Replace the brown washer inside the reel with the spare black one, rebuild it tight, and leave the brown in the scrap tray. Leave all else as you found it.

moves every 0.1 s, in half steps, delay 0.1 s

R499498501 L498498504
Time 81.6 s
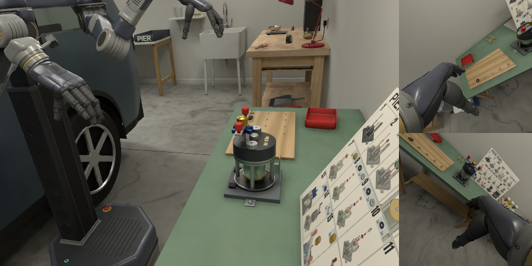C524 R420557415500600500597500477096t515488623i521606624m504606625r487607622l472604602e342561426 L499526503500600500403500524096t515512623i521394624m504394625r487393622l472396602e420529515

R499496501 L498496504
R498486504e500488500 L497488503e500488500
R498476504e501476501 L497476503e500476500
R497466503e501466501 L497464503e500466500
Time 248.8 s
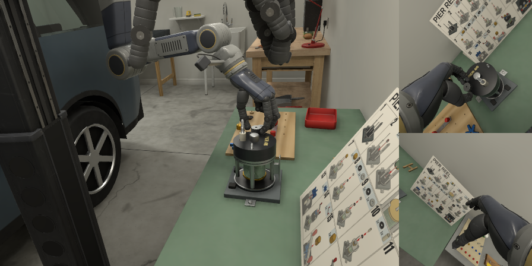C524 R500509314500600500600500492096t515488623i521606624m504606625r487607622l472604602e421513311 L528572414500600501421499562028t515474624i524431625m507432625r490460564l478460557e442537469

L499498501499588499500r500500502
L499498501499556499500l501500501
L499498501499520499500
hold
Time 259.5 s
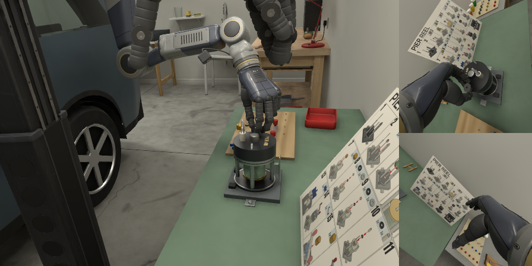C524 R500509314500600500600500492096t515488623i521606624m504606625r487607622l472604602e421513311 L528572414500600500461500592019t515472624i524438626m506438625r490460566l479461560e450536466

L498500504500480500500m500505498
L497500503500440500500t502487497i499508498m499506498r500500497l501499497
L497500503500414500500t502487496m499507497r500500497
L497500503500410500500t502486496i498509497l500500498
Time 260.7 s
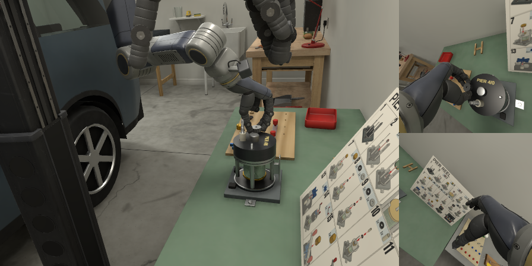C524 R500509314500600500600500492096t515488623i521606624m504606625r487607622l472604602e421513311 L528572414500600500420500440017t514470624i524438626m506438625r490459557l478459552e454534456

L500500503500394500500e553464412
L497498503500418500500t503486496m500506498r500498499
L496498501500460500500
hold
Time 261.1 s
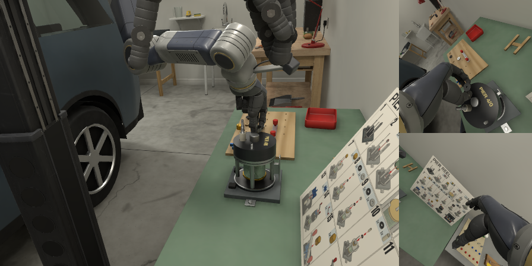C524 R500509314500600500600500492096t515488623i521606624m504606625r487607622l472604602e421513311 L528572414500600500464500407017t514470624i524438626m506439625r490458556l478458551e461529444

hold
hold
L499500501500502500500t501493498i499504499m500503499
L499500501500512500500t499500500i500501500m500499500
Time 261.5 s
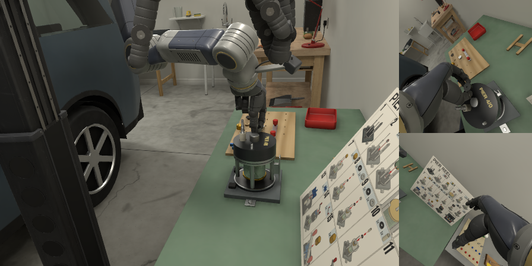C524 R500509314500600500600500492096t515488623i521606624m504606625r487607622l472604602e421513311 L528572414500600500465500406017t515470624i524438626m506439625r490457556l478458551e462528443

L500500503500546500500t500502500i500499500m500498500
L500500503500584500500t500503500i500498500m500497500
L497500503500602500500t500504500i500496500m500496500
L497498503499604499500
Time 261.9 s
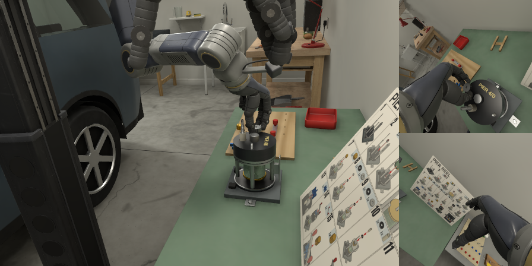C524 R500509314500600500600500492096t515488623i521606624m504606625r487607622l472604602e421513311 L528572414500600500429500430022t515473624i524436626m506436625r490457556l478458551e457532451

L497498503499604499500t500501500i500496500m500497500r500501502l500501501
L497500503500604500500r500502504l500502503
L499500501500598500500r500503505l501502506
L500498503499590499500r500501506l500500504
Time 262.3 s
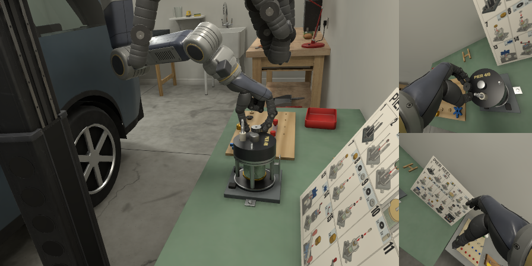C524 R500509314500600500600500492096t515488623i521606624m504606625r487607622l472604602e421513311 L528572414499600500400499500028t514475624i524432626m506432625r490459559l478460553e445536466

L500498503499588499500l500500503
L500498503499588499500r500500504l500500502
L498500504500588500500
L497500503500590500500i500500499r500500502
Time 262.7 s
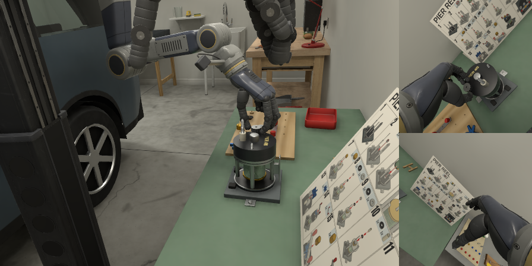C524 R500509314500600500600500492096t515488623i521606624m504606625r487607622l472604602e421513311 L528572414500600500421500562028t514474624i524431626m506432625r490460564l478460558e442536469

L499498501499588499500l500500501
L499498501499558499500
L499498501
Ll501501501
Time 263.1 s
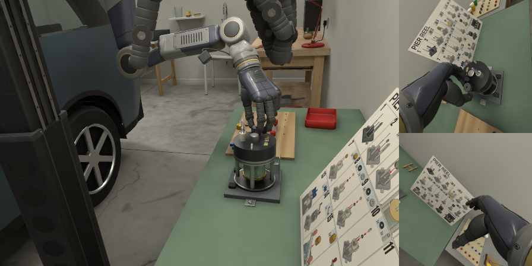C524 R500509314500600500600500492096t515488623i521606624m504606625r487607622l472604602e421513311 L528572414500600500461500592028t514474624i524431625m506432625r490459566l478460559e450536466

hold
Lt501496500i500503500m500504500
Li500504500m500505500
Lt500496500m500505500
